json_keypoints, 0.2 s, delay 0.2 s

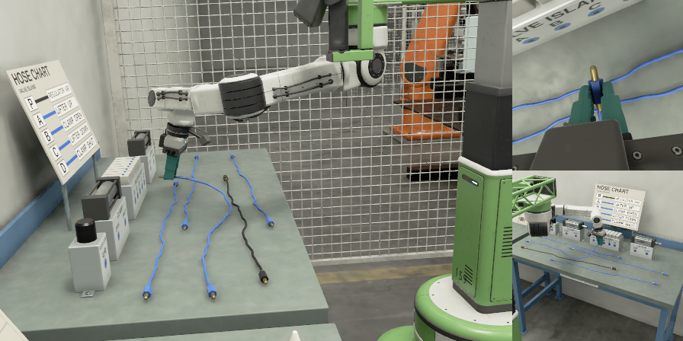R 857 -147 87, 25 -7 -96, -25 -97 0, 14. Base. Camera 778 1366 503, -11 -96 -27, -99 13 -4
{"arm": {"points": [826.2, -139.0, 202.8, 860.9, -130.7, 87.0, 852.6, -163.2, 87.0]}, "base": [0.0, 0.0, 0.000]}

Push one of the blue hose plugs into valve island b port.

{"arm": {"points": [861.2, -125.3, 170.6, 893.5, -117.3, 54.9, 892.2, -137.5, 54.9]}, "base": [-0.1, 0.0, 0.000]}
